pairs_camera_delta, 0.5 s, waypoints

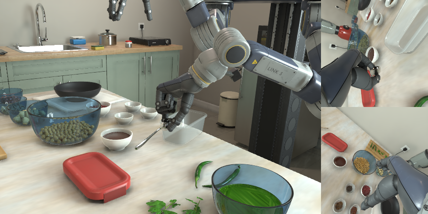R -80 -271 873, -3 95 31, -78 17 -60, 96, tips 15 -12 123, 21 106 124, 4 106 125, -13 107 122, -28 104 102. L 18 45 717, -30 95 2, 71 24 -66, 0, tips 15 -38 123, 17 -53 124, 7 -45 63, -10 -41 56, -22 -42 51. Camera 350, 3 -95 -30

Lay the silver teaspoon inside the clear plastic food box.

R: position x=+0 y=+0 z=+0 rotation rx=+0.0 ry=-0.1 rz=+0.0 | L: position x=+37 y=-58 z=+66 rotation rx=+4.6 ry=-3.9 rz=-5.3 thumb thumb_x=+1 thumb_y=-7 thumb_z=-2 index index_x=+1 index_y=+6 index_z=-2 middle middle_x=+0 middle_y=+0 middle_z=+0 ring ring_x=+0 ring_y=-1 ring_z=+0 little little_x=+1 little_y=+1 little_z=+0
